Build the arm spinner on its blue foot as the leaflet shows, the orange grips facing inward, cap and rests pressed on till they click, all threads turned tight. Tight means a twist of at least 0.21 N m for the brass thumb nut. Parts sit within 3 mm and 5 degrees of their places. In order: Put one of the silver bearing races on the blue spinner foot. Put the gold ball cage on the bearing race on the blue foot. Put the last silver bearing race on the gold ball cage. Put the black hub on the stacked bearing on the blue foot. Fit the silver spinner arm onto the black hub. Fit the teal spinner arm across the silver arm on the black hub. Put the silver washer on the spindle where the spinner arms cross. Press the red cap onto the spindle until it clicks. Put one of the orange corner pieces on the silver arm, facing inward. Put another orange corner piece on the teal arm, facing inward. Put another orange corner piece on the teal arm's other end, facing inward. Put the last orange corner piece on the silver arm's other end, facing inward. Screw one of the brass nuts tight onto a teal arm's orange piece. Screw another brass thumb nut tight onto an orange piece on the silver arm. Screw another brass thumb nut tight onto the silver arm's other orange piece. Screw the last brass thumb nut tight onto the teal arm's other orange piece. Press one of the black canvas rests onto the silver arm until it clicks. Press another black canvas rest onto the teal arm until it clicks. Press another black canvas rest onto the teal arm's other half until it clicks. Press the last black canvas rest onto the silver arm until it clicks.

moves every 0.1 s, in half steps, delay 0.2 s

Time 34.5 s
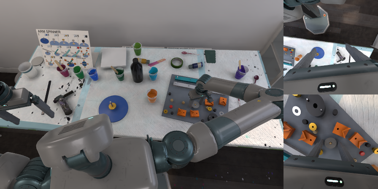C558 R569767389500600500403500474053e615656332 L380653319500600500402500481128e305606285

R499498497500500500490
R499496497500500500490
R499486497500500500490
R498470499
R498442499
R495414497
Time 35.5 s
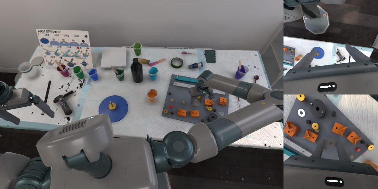C558 R568754388500600500403500475049e618654326 L380653319500600500402500481128e305606285

R362404458e472468563
R340436452e456466595
R327466451e437468621
R321484452e417472639
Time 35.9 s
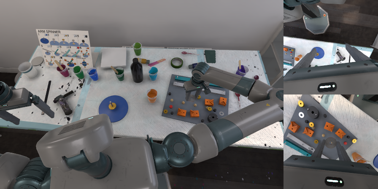C558 R552735384500600500403500475049e615649332 L380653319500600500402500481128e305606285

R317494456e395474654
R315498460
R314498469
R312498477
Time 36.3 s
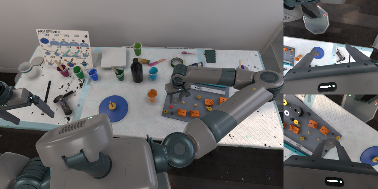C558 R528732378501600500403501475049e605646348 L380653319500600500402500481128e305606285

R310498487e318492643
R309500496e308494628
R310500506e307496609
R313500517e312500589
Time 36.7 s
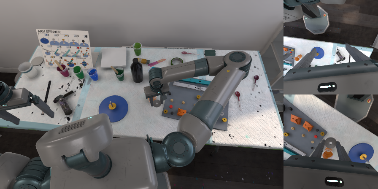C558 R496732374501600500403501475049e574643378 L380653319500600500402500481128e305606285

R314498527e314504571
R318500536e318506555
R319502542
R327508544
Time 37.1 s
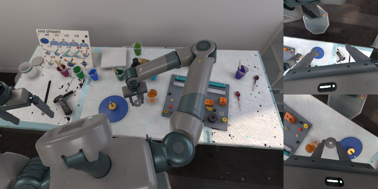C558 R468732377501600499403501474049e545643390 L380653319500600500402500481128e305606285

R341518541
R362530537
R392542529
R422550521
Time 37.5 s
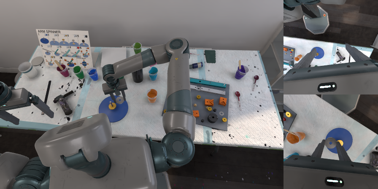C558 R441734383501600499403501474049e520646394 L380653319500600500402500481128e305606285

R455548513e449530500
R477542507e470524499
R492528502e485516498 Le500508504
R497514501502500501500
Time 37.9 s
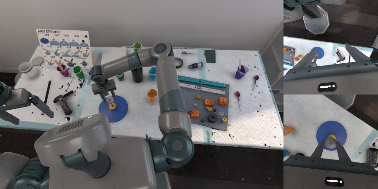C558 R429741387500600499403500474049e510652394 L380653319500600500402500481128e305606285

hold
R503500499
hold
hold
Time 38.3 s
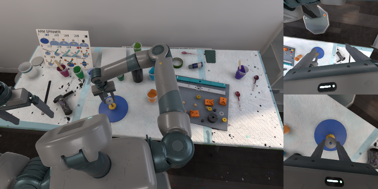C558 R428744387500600500403500474049e509653394 L380653319500600500402500481128e305606285

hold
hold
hold
R504498500
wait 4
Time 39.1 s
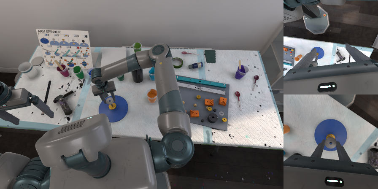C558 R428744387500600500403500474049e510653394 L380653319500600500402500481128e305606285

R504504498
R504510498
R504516498
R504520498
R502532497
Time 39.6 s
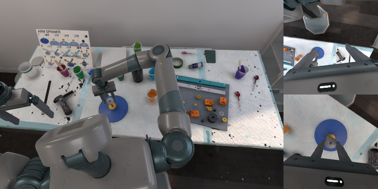C558 R428745387500600500403500474049e510654394 L380653319500600500402500481128e305606285

R502548497
R504564498
R503570499500500500490
R503562499500500500490
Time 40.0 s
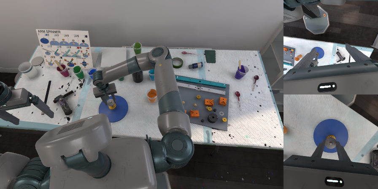C558 R428752387500600500403500474048e509658393 L380653319500600500402500481128e305606285

R503548499500500500490
R503530499
hold
hold
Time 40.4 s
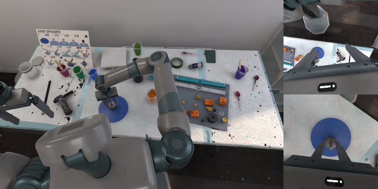C558 R428760387500600500403500474048e508663393 L380653319500600500402500481128e305606285

hold
hold
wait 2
R503498499502500501516
hold
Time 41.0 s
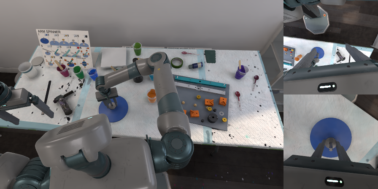C558 R428761387500600500403500474048e508665393 L380653319500600500402500481128e305606285

hold
R501498498500500500500
R502492497
R501478498e495480501
R501454498e501468503
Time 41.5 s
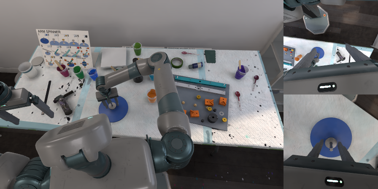C558 R429761387500600500403500474064e508665393 L380653319500600500402500481128e305606285

R501426498e502452504
R515398495e520438505
R539372488e545418506 Le499498502
R576372478500500500507e580412503
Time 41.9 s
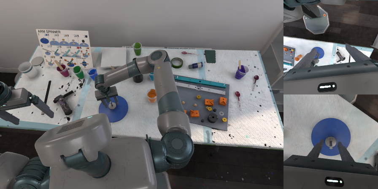C558 R428754387500600500403500474064e509658393 L380653319500600500402500481128e305606285

R615390466
R648424458
R669454451
R678476450
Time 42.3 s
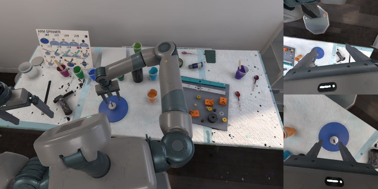C558 R440736384500600501403500475071e525646394 L380654319500600500402500481128e305606285

R683490450e674486457
R685496451
R686500457
R686500464
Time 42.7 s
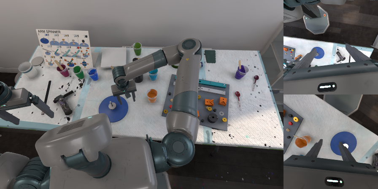C558 R466732378499600501403500474071e552643388 L380653319500600500402500481128e305606285

R689500475
R690500485e686508371
R689500491e680508353
R689500491e666512338
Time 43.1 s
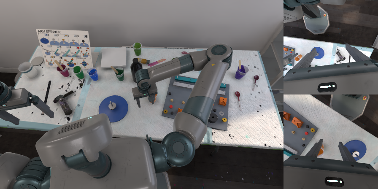C558 R495732373499600500403499474071e581644373 L380653319500600500402500481128e305606285

R688500486e650518326
R687500478
R685500470
R685500463
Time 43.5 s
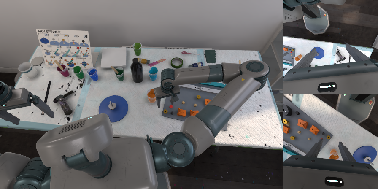C558 R520732372499600500403499474071e601646354 L380653319500600500402500481128e305606285

R685500459
R686502461e559550295
R684508468
R680524474
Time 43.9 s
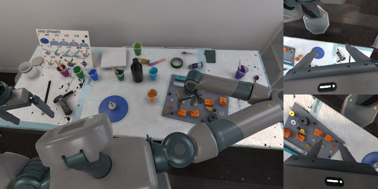C558 R552732367499600500403499474071e622653314 L380653319500600500402500481128e305606285

R671546483
R652570488e504522411
R621590493e501514447
R585598494e500506481
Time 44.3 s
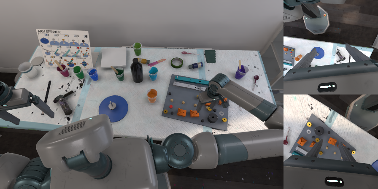C558 R579736364499600500403499474071e625658291 L380653319500600500402500481128e305606285

R551596496e500502500
R529582498
R513564498
R505542499
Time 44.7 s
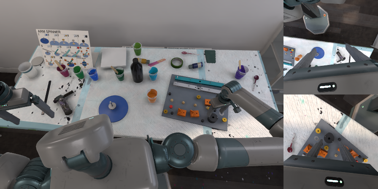C558 R592751363499600499403499474071e625659289 L380653319500600500402500481128e305606285

hold
R501508498
hold
hold
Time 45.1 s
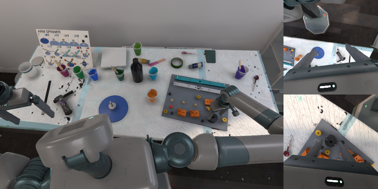C558 R593758363500600500403500474071e625659291 L380653319500600500402500481128e305606285

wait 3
R497498498
R496496500
hold
hold
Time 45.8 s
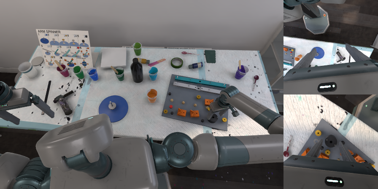C558 R593758363500600500403500475071e625659291 L380653319500600500402500481128e305606285

R498498499
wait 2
R499514497500502500500
R498530499e500490523
R498544499e499486532
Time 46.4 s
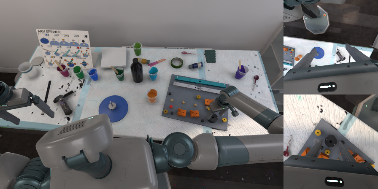C558 R593758364500600500403500475071e625659291 L380653319500600500402500481128e305606285

R498548499e499484537
R499542497e498490531
R499532497e498492527
R499518497e499494518
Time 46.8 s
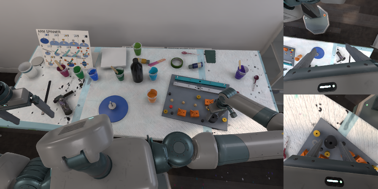C558 R593765364500600500403500475071e625657296 L380653319500600500402500481128e305606285

hold
R498502499
hold
hold
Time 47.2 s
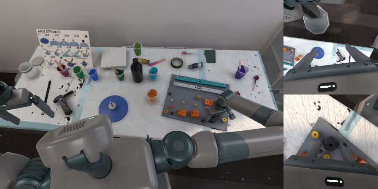C558 R593768363500600500403500475071e624656298 L380653319500600500402500481128e305606285

hold
R499498497500500500460
R499498497500500500460
R499498497500500500460
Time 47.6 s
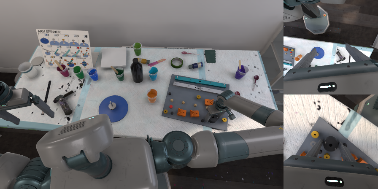C558 R593768364500600500403500475060e624656299 L380653319500600500402500481128e305606285

R499498497500500500490
R499490497500500500490
R499478497500500500490
R498456499
R497432498
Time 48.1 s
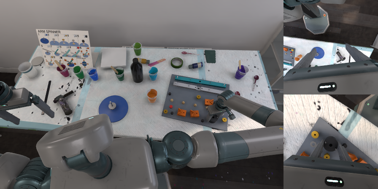C558 R593768363500600500403500475054e624656298 L380653319500600500402500481128e305606285

R488402500
R475372499500498500500
R447358499500496500500e501502475
R417358499500494500500e499502506
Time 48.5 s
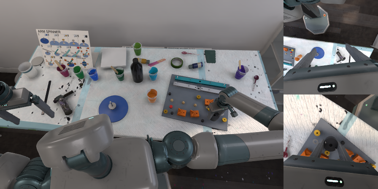C558 R592755364500600500403500475054e625655292 L380653319500600500402500481128e305606285

R382380502500490500500e496498546
R355410505498488499500e493494586
R336444510498486499500
R327470518500486500500
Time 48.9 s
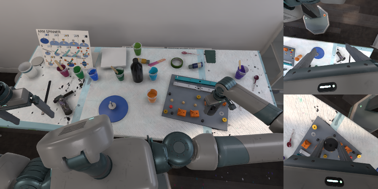C558 R577736364500600501404500471054e625655295 L380653319500600500402500481128e305606285

R321486524499486502500
R319494530499486502500
R318496532499486502500
R318498529499486502500e400482704
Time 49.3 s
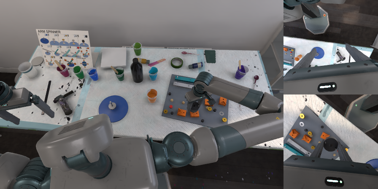C558 R550732368501600500407501464054e619652321 L380653319500600500402500481128e305606285

R317498522501488503500e385482694
R317498515501488503500e369480685
R317498507501486503500
R316498500501486503500
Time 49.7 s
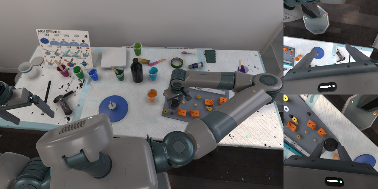C558 R522732372501600500409501458054e603650352 L380653319500600500402500481128e305606285

R316498500499486502500
R317498503499486502500
R318498513499486502500e317498612
R319498523501486503500
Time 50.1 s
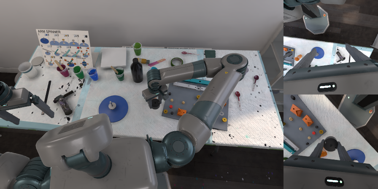C558 R494732373501600500413501451054e577649376 L380653319500600500402500481128e305606285

R322496534502488501500
R323496539502488501500
R326500543502488501500
R330504543501488503500e336510533
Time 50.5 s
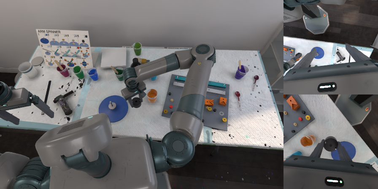C558 R466732377501600499416501446054e548649389 L380653319500600500402500481128e305606285

R343510542501490503500e350514522
R358520539e362516513
R383530533
R410540526503498502500
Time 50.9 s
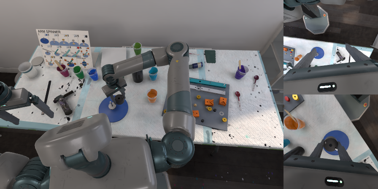C558 R441734384501600499419500441054e523650394 L380653319500600500402500481128e305606285

R440544518
R468542511
R487532506
R496518502
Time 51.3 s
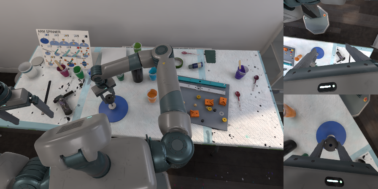C558 R429739387501600500420500440054e513654394 L380653319500600500402500481128e305606285

hold
hold
hold
hold
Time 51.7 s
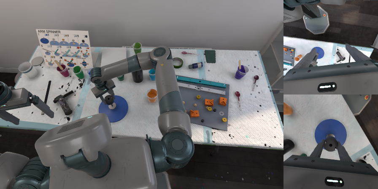C558 R428743387500600500420500440054e511657394 L380653319500600500402500481128e305606285

hold
hold
R505498499
hold
R505498499
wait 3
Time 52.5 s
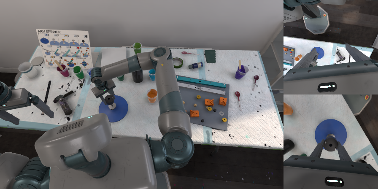C558 R428743387500600500420500440054e511657394 L380653319500600500402500481128e305606285

R504504498
R504510498
R504514498
R503518499
R501530498
R501544498
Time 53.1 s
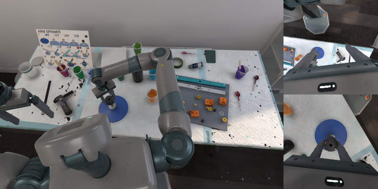C558 R428745387500600500420500440054e511658394 L380653319500600500402500481128e305606285

R504560498
R503566499
R504558498
R503546499
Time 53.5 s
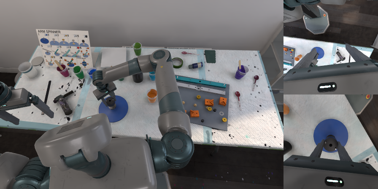C558 R428752387500600500420500440054e510664393 L380653319500600500402500481128e305606285

R503526499
R503514499
hold
hold
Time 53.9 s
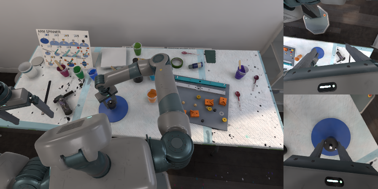C558 R428759387500600500420500440054e510668392 L380653319500600500402500481128e305606285

hold
R504498498500500500516
hold
hold
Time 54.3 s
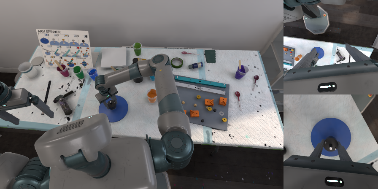C558 R428759387500600500420500440055e510668392 L380653319500600500402500481128e305606285

hold
R501496498
R501486498e495488501
R501470498e498476503
R501442498
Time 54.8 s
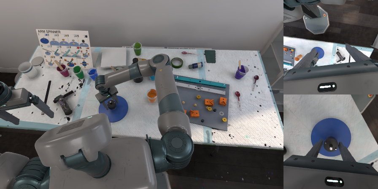C558 R429759387500600500420500440070e510668392 L380653319500600500402500481128e305606285

R506416501
R529388510500498500500
R559376521500496500473
R600388539500492500500e605428504
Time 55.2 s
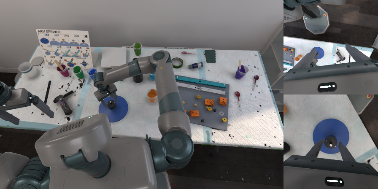C558 R429748388500600500420500440070e512660393 L380653319500600500402500481128e305606285

R631414550498486499500e631440494
R655446560498482499500e651462485
R665470563498478499500e651478476
R671486564500476500500e658490466
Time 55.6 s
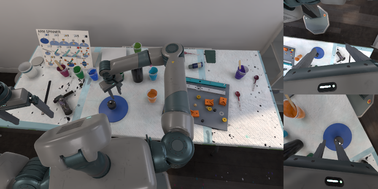C558 R443734393500600500423500436043e524652394 L380653319500600500402500481128e305606285

R673494561500476500500e654492456
R677498558500476500500e649496449
R676498556500476500500e641498442
R678498552501474498500e633498437
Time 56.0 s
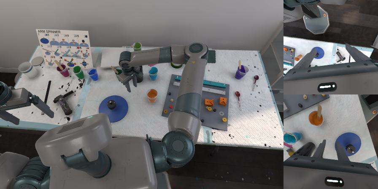C558 R472732405499600500433500426043e555649387 L380654319500600500402500481128e305607285

R678500550501474498500
R681500544501474498500
R681498540499476497500
R681498535501476498500e601500423
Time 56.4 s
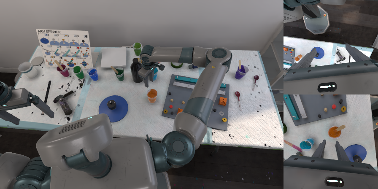C558 R499732413499600500443500418043e575649377 L380653319500600500402500481128e305607285

R682498531501476498500
R682498527501474498500
R682500522501474498500
R682510519500474500500e570510425
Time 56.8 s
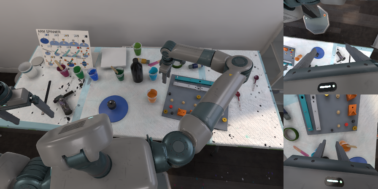C558 R527732419500600500455500411043e591649365 L380653319500600500402500481128e305606285

R678524517500476500500e560512431
R665552516501478498500e543516447
R647578515501480498500
R612598511
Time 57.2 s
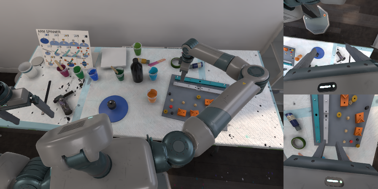C558 R551734422499600500466499406043e600650356 L380653319500600500402500481128e305606285

R579608507501490498500
R545604503
R523592500
R510572499
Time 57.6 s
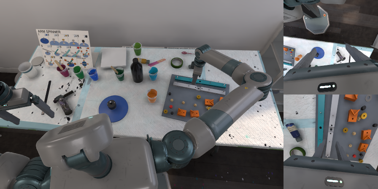C558 R570751424499600499473499404043e603656351 L380653319500600500402500481128e305606285

R504552498
R501530498
hold
hold
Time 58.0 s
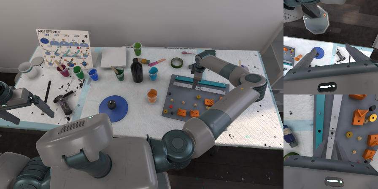C558 R571761424500600500474499404043e602660352 L380653319500600500402500481128e305606285

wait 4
R496496500
hold
hold
hold
